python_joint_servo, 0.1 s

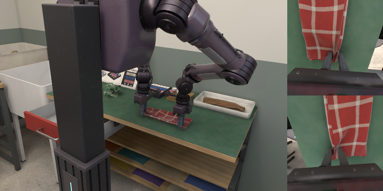R joints 46 33 -82 89 -67 -37 42, 405 -121 835, 5 1 -100, 100 4 5, 19. L joints 52 31 -90 89 -65 -34 53, 398 104 835, 5 0 -100, -100 -4 -5, 18. Torso joints 876. Base. Camera -536 -554 1404, 76 53 -38, 58 -81 2
right.servo_j([0.810, 0.585, -1.423, 1.545, -1.168, -0.638, 0.731])
right.gripper.move(0.019)
left.servo_j([0.913, 0.536, -1.577, 1.551, -1.140, -0.589, 0.927])
left.gripper.move(0.018)
torso.move(0.876)
base.move(0.000, 0.000, 0.000)

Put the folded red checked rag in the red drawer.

right.servo_j([0.814, 0.573, -1.421, 1.522, -1.176, -0.626, 0.725])
right.gripper.move(0.013)
left.servo_j([0.914, 0.533, -1.580, 1.541, -1.135, -0.583, 0.913])
left.gripper.move(0.013)
